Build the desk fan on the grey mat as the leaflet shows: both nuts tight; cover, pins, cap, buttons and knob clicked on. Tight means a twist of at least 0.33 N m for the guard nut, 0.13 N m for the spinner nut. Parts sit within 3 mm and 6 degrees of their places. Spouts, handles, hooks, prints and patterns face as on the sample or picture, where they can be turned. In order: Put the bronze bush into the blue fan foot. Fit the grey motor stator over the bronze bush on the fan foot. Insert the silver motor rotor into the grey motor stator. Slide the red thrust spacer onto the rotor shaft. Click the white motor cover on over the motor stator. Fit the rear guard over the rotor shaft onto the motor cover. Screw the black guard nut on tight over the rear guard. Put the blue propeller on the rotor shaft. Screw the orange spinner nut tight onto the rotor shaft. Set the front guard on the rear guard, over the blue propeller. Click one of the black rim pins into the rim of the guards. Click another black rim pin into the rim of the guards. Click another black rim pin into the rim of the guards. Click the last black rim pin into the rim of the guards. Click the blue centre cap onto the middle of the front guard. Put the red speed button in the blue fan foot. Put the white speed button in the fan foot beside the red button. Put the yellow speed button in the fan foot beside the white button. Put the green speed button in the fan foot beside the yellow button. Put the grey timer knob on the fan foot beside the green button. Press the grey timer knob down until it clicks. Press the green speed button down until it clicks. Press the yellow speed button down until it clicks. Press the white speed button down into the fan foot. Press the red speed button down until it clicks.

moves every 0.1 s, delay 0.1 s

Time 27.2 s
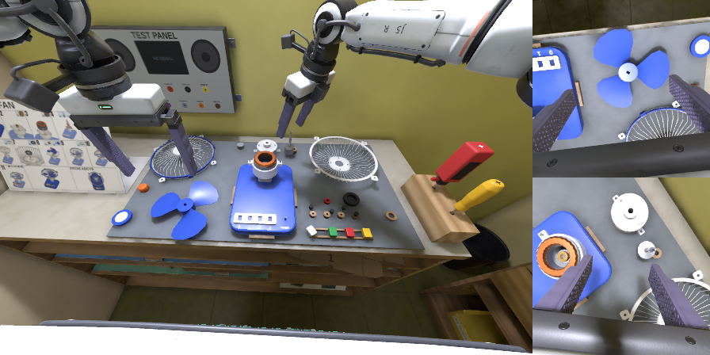C550 R516582368481596522576500565078e577514294 L440574315500600500400500499128e380508270

R513503515504514503500
R511507514503512502500
R508512513503508501500
R504514510502504501500
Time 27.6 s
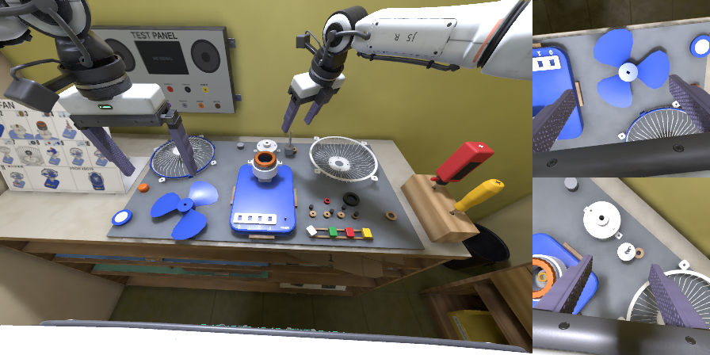C550 R521584375482593532588500548078e579515294 L440574315500600500400500499128e380508270

R501511506
R500506502
R499502501
hold
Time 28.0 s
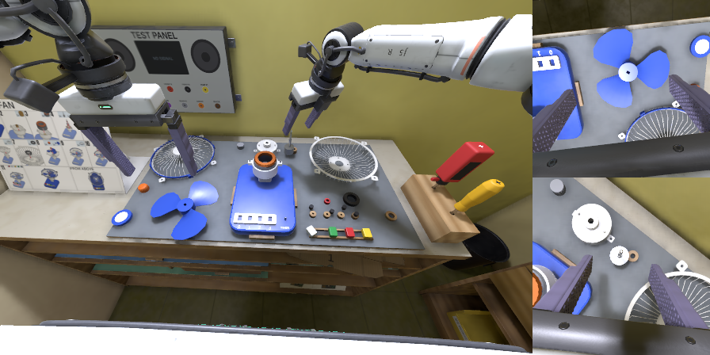C550 R522588377482593533588500547078e578517295 L440574315500600500400500499128e380508270

hold
hold
R499498500500502500460
R498498500500504500460
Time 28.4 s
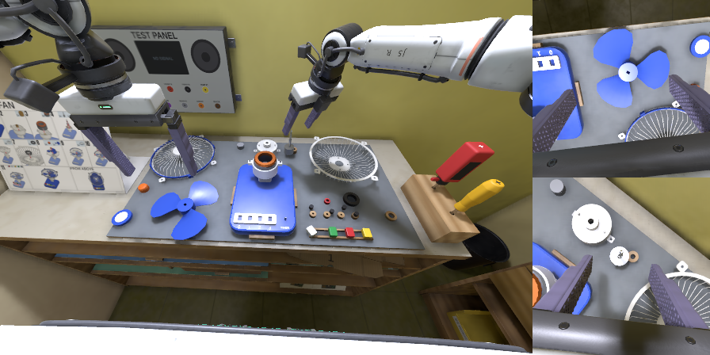C550 R522588377482593533589501545078e578517295 L440574315500600500400500499128e380508270

R496502501500507499460
R495508502500511499500
R496513503500514500469
R497516504500515500500
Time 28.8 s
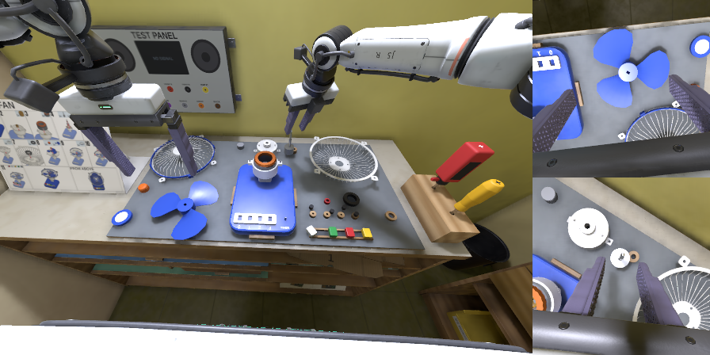C550 R520591378488593535595500531038e574517296 L440574315500600500400500499128e380508270

R498523507500510500500
R497529511
R498529511 L500500501
R498522509
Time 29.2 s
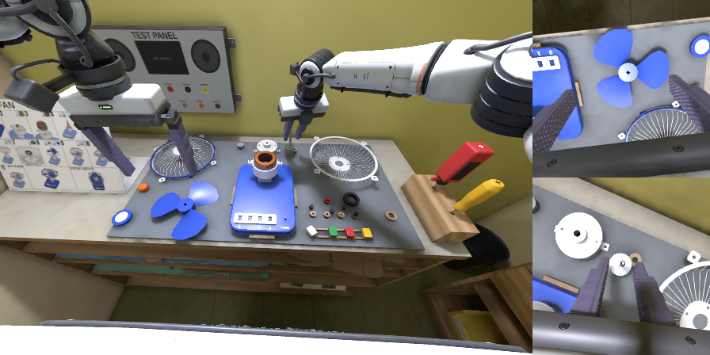C550 R519602382491593536597500522034e568524298 L440574315500600500400500499128e380508270

R499514506
R499508503
hold
R500501501
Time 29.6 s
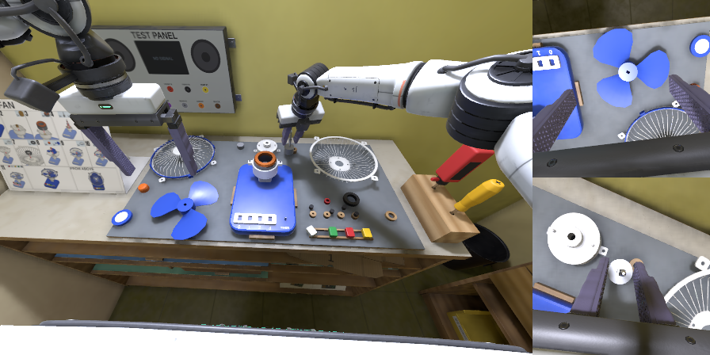C550 R518607384491593536597500523034e566527299 L440574315500600500400500499128e380508270

hold
hold
R500500499500500500466
hold
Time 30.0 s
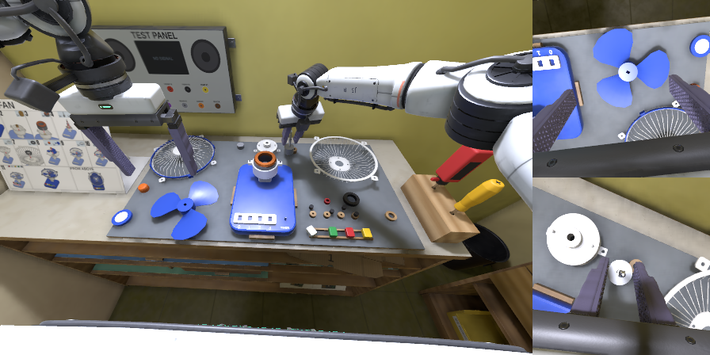C550 R518607384491593536597500523034e566527299 L440574315500600500400500499128e380508270

hold
hold
hold
hold
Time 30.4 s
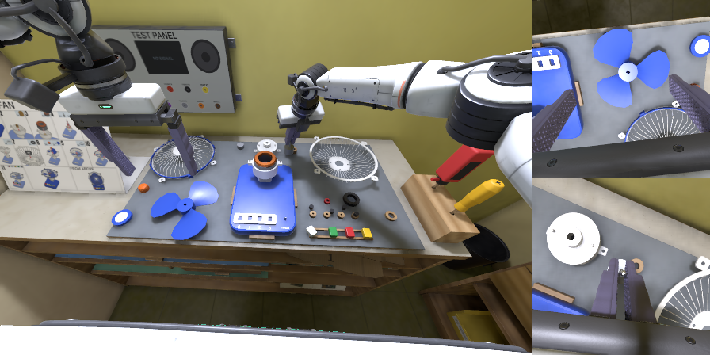C550 R518607384491593536597500523009e566527299 L440574315500600500400500499128e380508270

R500499500
R500493500
R499485499
R496473495501501500500
R492463488501503500500
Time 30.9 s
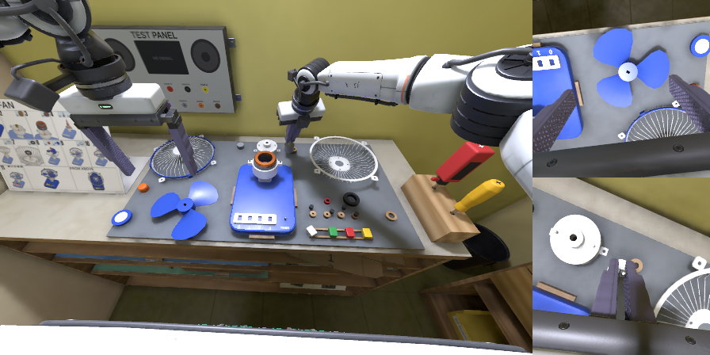C550 R518601383492593537598500522009e567523298 L440574315500600500400500499128e380508270

R487459480500505500500
R483461474499506500500e496466491
R480464471500507500500
R479465469500508500500
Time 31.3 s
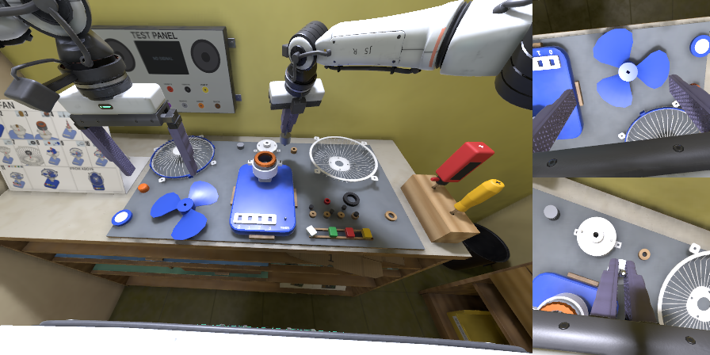C550 R511584372495593537599500513009e566509294 L440574315500600500400500499128e380508270

R479466467500507500500
R478469467499507500500
R478473468499507500500
R480478470500506500500
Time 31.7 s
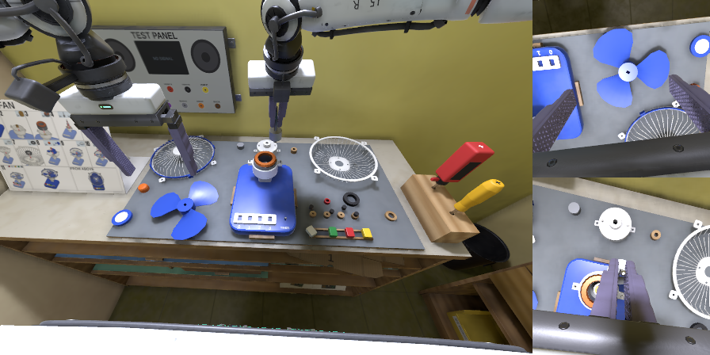C550 R501570358500593537600500502009e562497289 L440574315500600500400500499128e380508271

R484489475
R488499482500501501500
R493505490
R497506497
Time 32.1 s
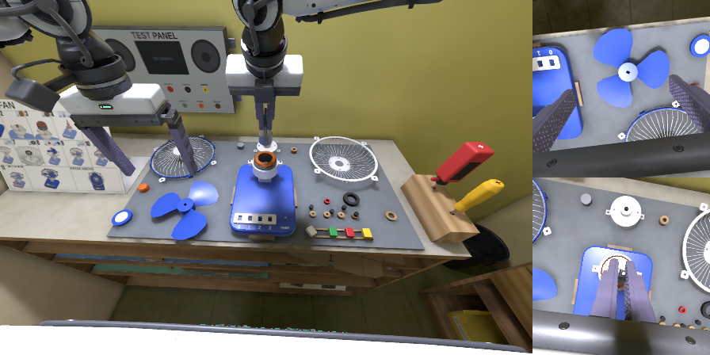C550 R496569349500593538600500498009e560494287 L440574315500600500400500499128e380508270

R500505500
hold
R500499500
hold
hold
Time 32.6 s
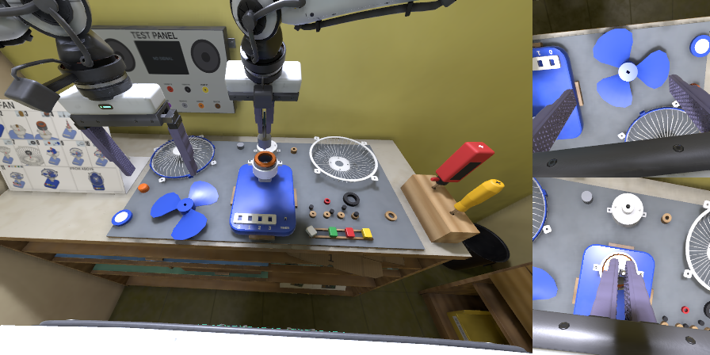C550 R496570349500593538600500499009e560494287 L440574315500600500400500499128e380508270

hold
R500505500
R501511500
R501517500
R501519501
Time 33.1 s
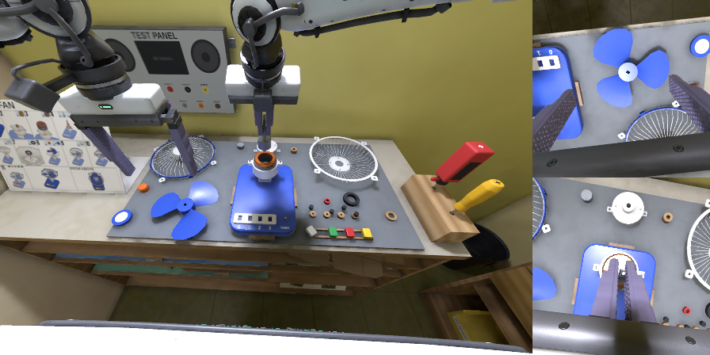C550 R496574349500593538600500499009e560496288 L440574315500600500400500499128e380508270

R500518501
R500515500
R500516499
R500519499
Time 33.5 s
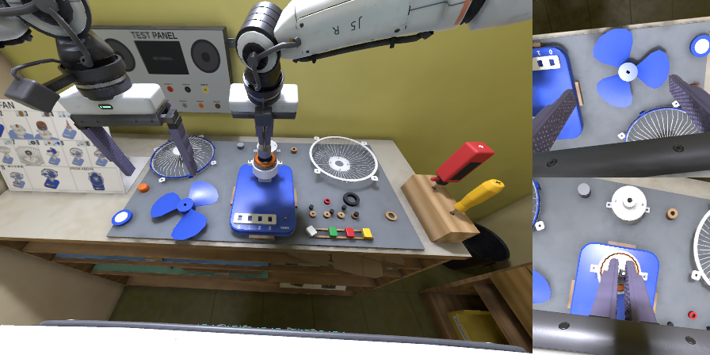C550 R496582350500593538600500499009e560499290 L440574315500600500400500499128e380508270

R500518500
R501516500
R500512500
R500507500e496500500
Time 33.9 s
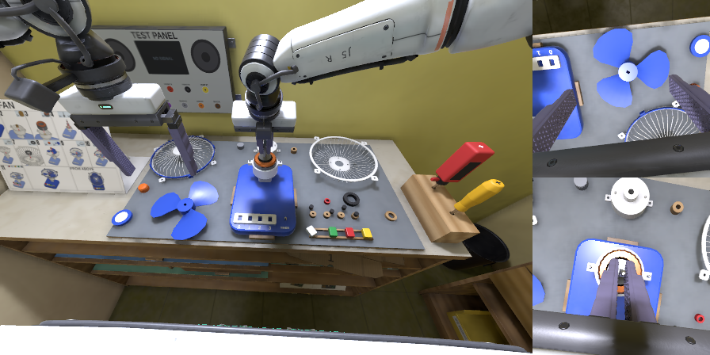C550 R496590350500593537600500499009e559502292 L440574315500600500400500499128e380508270

R500502500
hold
hold
R500502500500500500529
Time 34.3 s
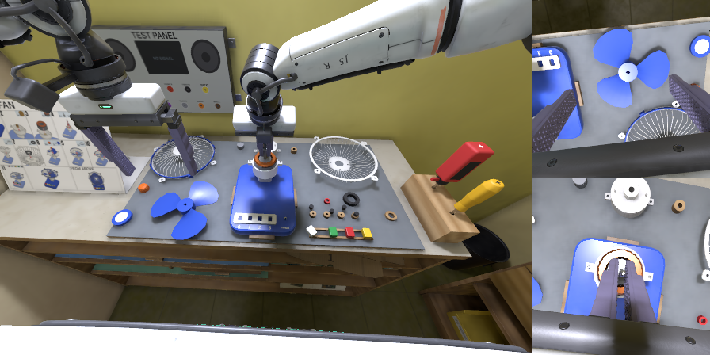C550 R496591350500593538600500498009e558501292 L440574315500600500400500499128e380508271

hold
hold
hold
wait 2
R500497499
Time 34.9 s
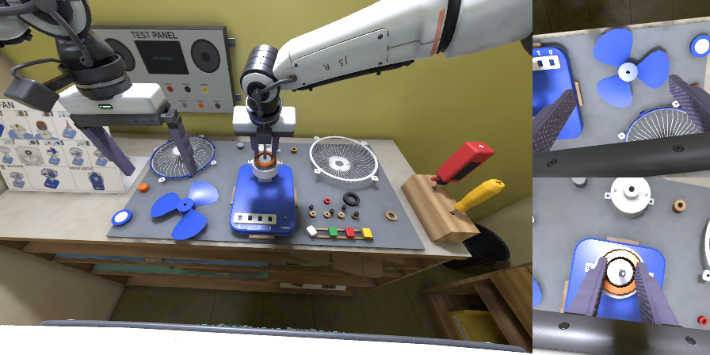C550 R496591350500593538600500499038e558501292 L440574315500600500400500499128e380508270

R500492497
R503487490
R510485479
R518488469
